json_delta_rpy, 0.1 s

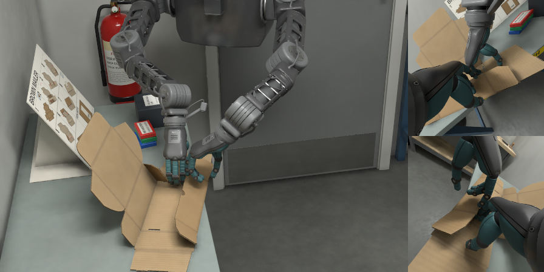R 685 72 842, -11 -2 -99, 97 23 -11, 61, tips 15 8 125, 20 83 126, 4 85 125, -12 86 121. L 722 155 876, 0 -2 -100, -28 96 -2, 36, tips 15 -26 125, 25 -98 126, 4 -57 126, -12 -60 122. Base. Camera 2157 675 1897, -81 -29 -51, -31 95 -5

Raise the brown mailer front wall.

{"right": {"position": {"x": 0.0, "y": 0.0, "z": 5.1}, "grip": 0.67, "index": {"index_x": 1.0, "index_y": 0.8, "index_z": -0.4}}, "left": {"grip": 0.31, "thumb": {"thumb_x": 0.0, "thumb_y": -1.1, "thumb_z": 0.0}, "middle": {"middle_x": 0.0, "middle_y": 1.9, "middle_z": 0.0}, "ring": {"ring_x": 0.0, "ring_y": 1.6, "ring_z": 0.0}}}
